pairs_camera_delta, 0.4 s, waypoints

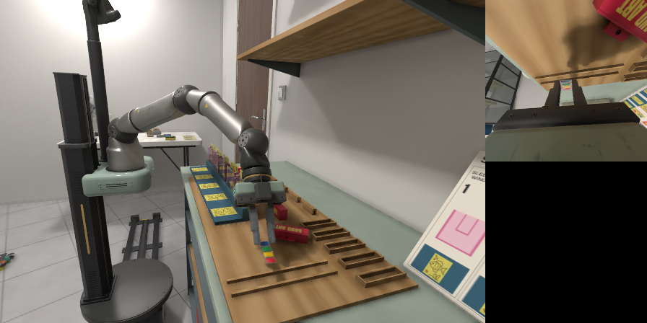R 47 165 527, 9 94 -34, 98 -3 19, 22. Base. Camera 364, 3 -97 -26

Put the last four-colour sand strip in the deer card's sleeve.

position x=-72 y=-55 z=+67 rotation rx=+21.6 ry=+21.2 rz=+6.0 grip=-10 | base forward=+0 left=+0 turn_left=+0.0
